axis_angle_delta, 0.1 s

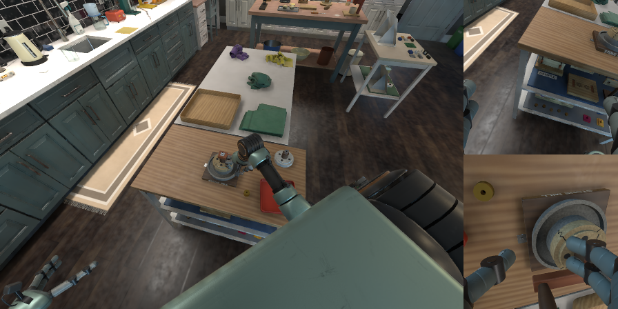R 501 -290 154, 30 1 -95, 69 69 23, 52, tips 0 -35 145, 12 34 147, -12 34 146. L 431 367 180, 65 -57 -50, -56 -81 18, 126, tips 0 75 145, 12 -74 147, -12 -74 147. Base. Head -30 52. Camera 117 -36 841, 53 -31 -79, -50 -87 0

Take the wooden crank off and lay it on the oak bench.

right position: 2.7 0.4 1.5; rotation: 0.32 0.08 -0.94 26.5; gripper: 5.2; thumb: 0.0 0.1 0.0; index: 0.0 0.0 0.0; middle: 0.0 0.0 0.0
left position: 0.0 0.0 0.0
base: 0.0 0.0 0.0
